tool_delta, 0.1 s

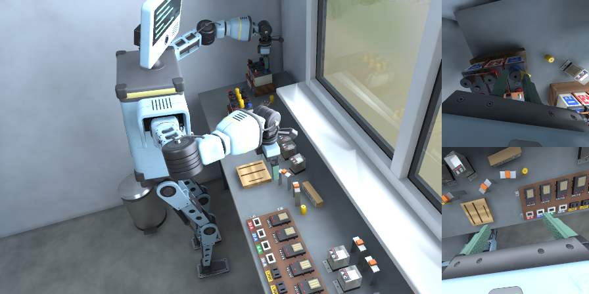R 40 863 870, 0 100 1, 23 1 -97, 110. L 115 944 1748, 0 100 0, -18 0 -98, 31. Base. Camera 1113, -10 65 75, 99 15 0

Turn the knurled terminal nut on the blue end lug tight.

R500500500 L500500500500500498469 B500500500
